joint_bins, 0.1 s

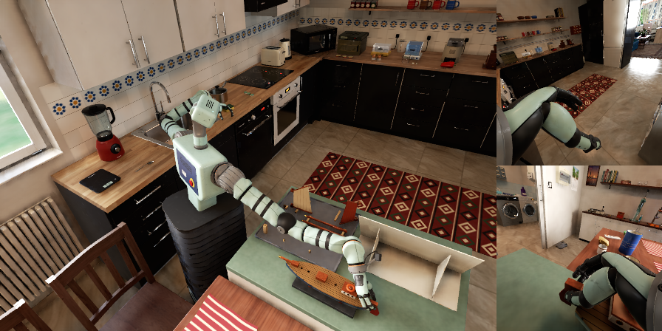R joints 28 55 68 41 -18 -77 123, 212 -907 95, 25 -53 -81, -89 -45 2, 24, tips 12 21 104, 20 58 105, 4 57 105. L joints -11 85 37 107 135 -78 46, 403 401 299, 0 -57 -82, -100 0 0, 62, tips 13 -2 105, 20 -77 106, 5 -77 106. Torso joints 273. Base. Camera -430 -1172 1164, 42 69 -58, 82 -56 -7

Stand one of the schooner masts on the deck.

128 128 128 129 128 128 128 77 128 128 128 128 128 128 128 128 128 128 128 128 128 128 128 128 198 128 128 128 128 128 128 128 128 128 128 128 128 128
